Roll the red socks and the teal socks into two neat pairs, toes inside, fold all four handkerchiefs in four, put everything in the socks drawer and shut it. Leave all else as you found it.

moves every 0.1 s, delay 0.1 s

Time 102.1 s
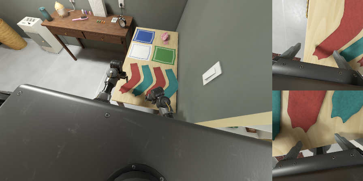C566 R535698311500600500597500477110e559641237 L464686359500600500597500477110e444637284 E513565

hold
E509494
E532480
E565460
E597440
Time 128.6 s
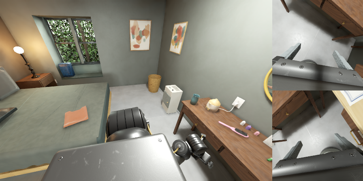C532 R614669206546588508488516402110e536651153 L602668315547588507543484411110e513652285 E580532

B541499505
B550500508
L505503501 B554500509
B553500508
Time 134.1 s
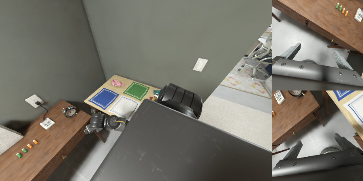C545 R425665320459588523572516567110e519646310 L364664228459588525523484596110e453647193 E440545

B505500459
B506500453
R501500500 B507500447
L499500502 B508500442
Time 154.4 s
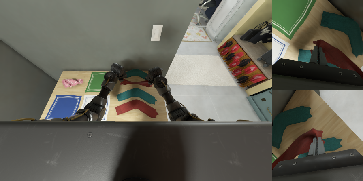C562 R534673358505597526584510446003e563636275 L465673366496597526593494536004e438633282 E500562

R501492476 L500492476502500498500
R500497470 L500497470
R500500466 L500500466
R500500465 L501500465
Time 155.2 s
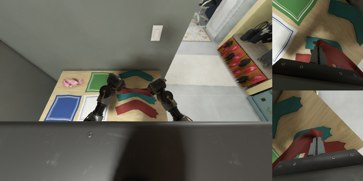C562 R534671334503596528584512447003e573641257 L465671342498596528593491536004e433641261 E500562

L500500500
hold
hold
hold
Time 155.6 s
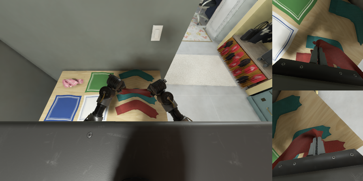C562 R534671333503596527584512447003e573641256 L465671342498596528593492536004e433641260 E500562

hold
hold
hold
hold
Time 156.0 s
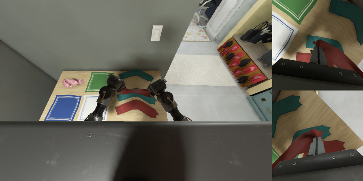C562 R534671334503596527584512447003e573641257 L465671342498596528593492536004e433641260 E500562

hold
hold
hold
hold
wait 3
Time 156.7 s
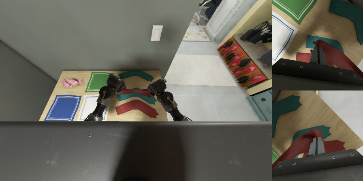C562 R534671334503596527584512447003e573641257 L465671342498596528593492536004e434641260 E500562

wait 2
R500509498 L500510498
R500519497 L500520497
R500524495 L499524495
R501523495 L499523494
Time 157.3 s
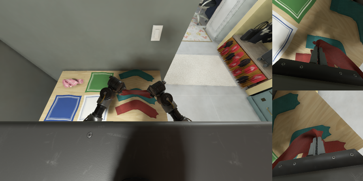C562 R534677333504596527584512447003e574641255 L465677341498596527593492536004e431641259 E500562

R500521489 L500521489499500500500
R500519483499500499500 L500519483499500501500
R500517480498500499500 L501516480499500501500
R500516479498500499500 L500516479498500501500
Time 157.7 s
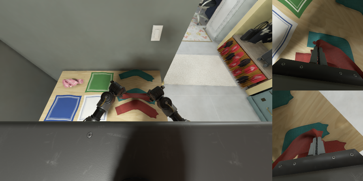C562 R534685328505596526584510447003e577641252 L465685336497596526593493536004e428641256 E500562

R500517479498500499500 L500517480498500501500
R501517480498500498500 L500517480498500501500
R500517481498500498500 L500517480
R500517480498500498500 L501517480498500501500
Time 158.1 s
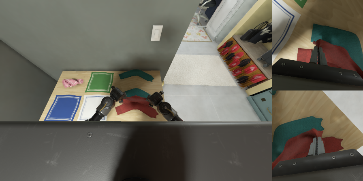C562 R534693318507597523584507446003e583641248 L465693326496597524593495536004e422642250 E500562

R500516480498500499500 L500517480
R500516480498500499500 L500516480498500501500
R500517480498500499500 L500517480498500501500
R500517479497501498500 L501517480498500501500
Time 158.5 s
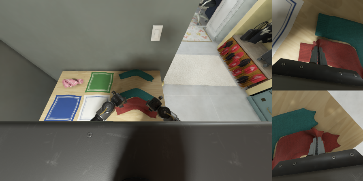C562 R534700310509597521584503446003e586640246 L465700318494598521593498536004e418641248 E500562

R501517480 L500517480498500501500
R501516481498500499500 L500516481
R500510488 L500510488499500501500
hold
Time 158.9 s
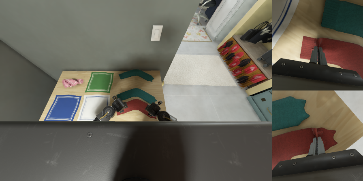C562 R535706302511598518584501445003e588640245 L465706311492598519593500536004e415641246 E500562

R500500500
hold
hold
R500500500500500499500
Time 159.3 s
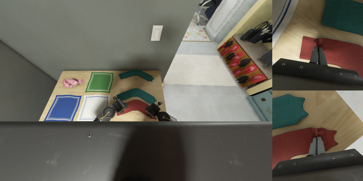C562 R535706302511598518584501445003e588640244 L465706311492598519593500536004e415641246 E500562

hold
R500500500500500500512 L500501500500500500511
R502500499 L498501499
R503500498500500500517 L496500498500500500521
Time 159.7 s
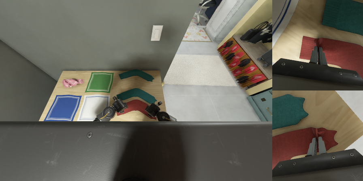C562 R535706302511598518584500445015e588640244 L465706310492598519593500536011e415641246 E500562

R505500497 L495500498
R505500496500500500510 L495500498500500500510
R505500497 L494500498
R505500497500500500510 L494500498500500500510
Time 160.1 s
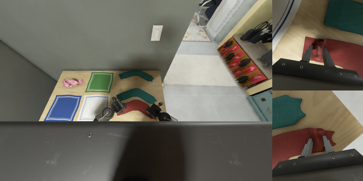C562 R537706301511598518584500445035e590639243 L463706310492598519593500536035e413641244 E500562

R505500497 L494500498
R504500497 L495500498
R503500498 L497500498
hold
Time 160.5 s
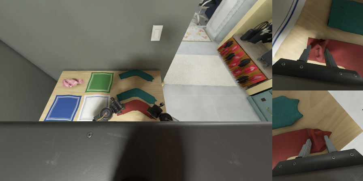C562 R538706300511598518584500445045e592639242 L461706309492598519593500536045e412640243 E500562

hold
hold
Re493502498
hold
Re490503499
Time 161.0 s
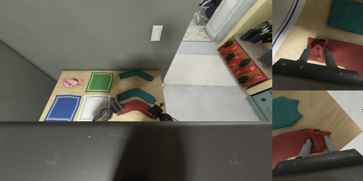C562 R538706300511598518584500445045e590640241 L461706309492598519593500536045e412640243 E500562

Re489503501
Re488503501
Re488503502
Re486503501
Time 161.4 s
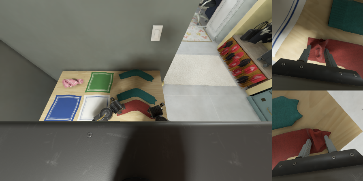C562 R539706300511598518584500445045e585641241 L461706309492598519593500536045e412640243 E500562

Re485503500
R500500500500500499505e484503500 L500500500500500500505
R500491500e501500517 L499492500
R501480500500500500500e527492539 L497480499
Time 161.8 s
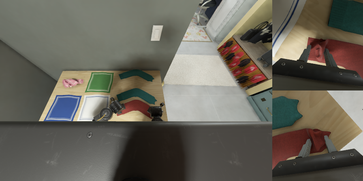C562 R539706300511598518584500446045e580642240 L461706309492598519593500536049e412640243 E500562

R517478500500497500500e542489525 L495478497500502500500
R535483500500493501500e535492483 L494484495499506500500
R543485499501491502500e516498449 L492487494498508500500
R543485499502490502500e493501436 L491488492498508500500
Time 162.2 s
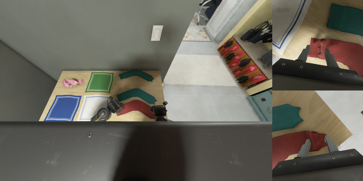C562 R547697299509598519587501451050e593639238 L459698307494598518595500531050e413641235 E500562

R541486501503490502500e468502435 L490489492499507500500
R541487502503490501500e445504444 L490491494499507500500
R543488502502491500500e428504464 L490491495498508500500
R546488502502491500500e421501487 L491490495498508500500
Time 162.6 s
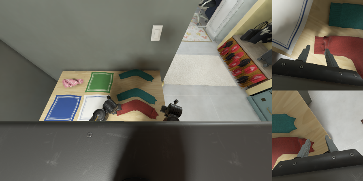C562 R562692301503597522593506463050e580640220 L455694305496598517598500522050e416641231 E500562

R548488500502490501500e431501510 L491489494498508500500
R548488499502489501500e458503525 L490488493498508500500
R541489500502491500500e482503527 L491489494498507500500
R524494500501495500500 L495494496499504500500e515499492
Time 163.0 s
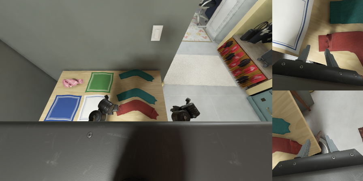C562 R584685300497597525597509479050e550641225 L451688302499599514600500509050e427641221 E500562

L499498499
R501500500
hold
hold
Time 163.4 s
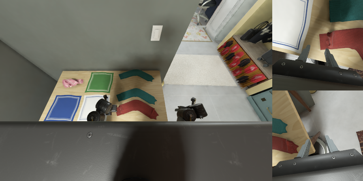C562 R588685300496597526598509482050e550641226 L450688301499599514600500506050e428641220 E500562

hold
hold
R501500501
hold
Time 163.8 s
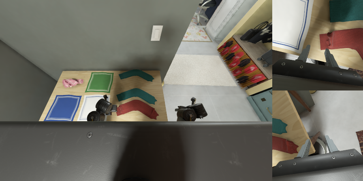C562 R588685300496597526598509482050e550641226 L450688301499599514600500506050e428641220 E500562

hold
R500500500
hold
hold
R488504499497504500500
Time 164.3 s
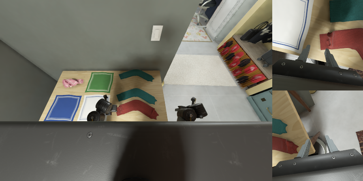C562 R588685300496597526598509482050e551641226 L450688301499599514600500506050e428641220 E500562

R470509498494509500500
R459514496492512500500
R456514495492513501497
R456514494491513501500
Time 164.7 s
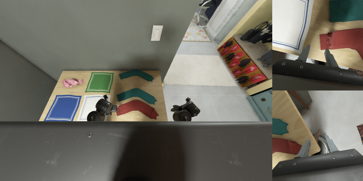C562 R576689300500598517595506468050e572641218 L450688301499599514600500506050e428641220 E500562

R455514495491513502500
R455514495491513502500
R454513495491513502500
R456515497493509501500
